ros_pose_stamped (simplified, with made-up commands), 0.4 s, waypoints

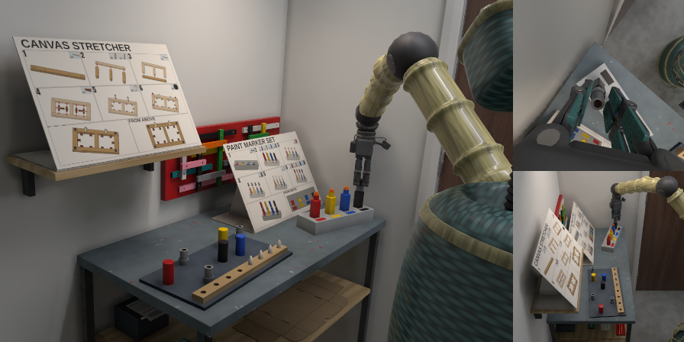R 753 -628 947, -1 0 -100, -53 85 0, 30. Base. Camera -167 715 1368, 71 -65 -25, -66 -75 5
pose: {position: {x: 0.7533, y: -0.6277, z: 0.9472}, orientation: {x: 0.274, y: -0.962, z: 0.000, w: 0.006}}
gripper: {position: 0.0298}
base: {forward: 0.0000, left: 0.0000, turn_left: 0.000}

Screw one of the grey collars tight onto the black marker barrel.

pose: {position: {x: 0.7540, y: -0.6283, z: 0.9477}, orientation: {x: 0.643, y: -0.766, z: -0.003, w: 0.003}}
base: {forward: 0.0001, left: 0.0000, turn_left: 0.000}
